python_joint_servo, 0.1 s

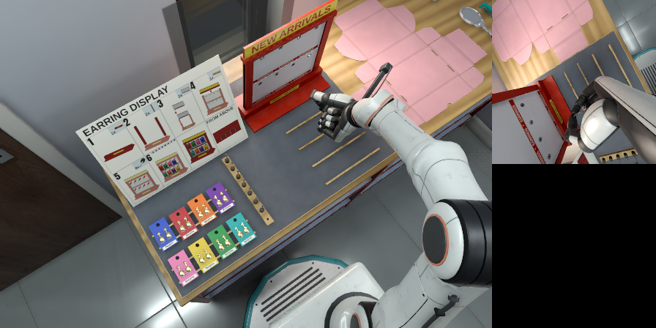R joints 37 15 119 32 29 76, 610 -278 165, 87 25 -43, -32 -39 -86, 0, tips 25 49 154, 26 78 157, 9 64 89, -14 61 79, -31 59 72. Torso joints 573. Base. Camera 259 200 1096, 30 -20 -93, -56 -83 0
arm.servo_j([0.643, 0.254, 2.081, 0.562, 0.509, 1.323])
arm.gripper.move(0.000)
arm.move_thumb(0.025, 0.049, 0.154)
arm.move_index(0.026, 0.078, 0.157)
arm.move_middle(0.009, 0.064, 0.089)
arm.move_ring(-0.014, 0.061, 0.079)
arm.move_little(-0.031, 0.059, 0.072)
torso.move(0.573)
base.move(0.000, 0.000, 0.000)

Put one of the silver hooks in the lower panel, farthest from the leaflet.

arm.servo_j([0.682, 0.383, 1.983, 0.895, 0.522, 1.138])
arm.move_thumb(0.028, 0.070, 0.145)
arm.move_index(0.030, 0.059, 0.145)
arm.move_ring(-0.015, 0.061, 0.079)
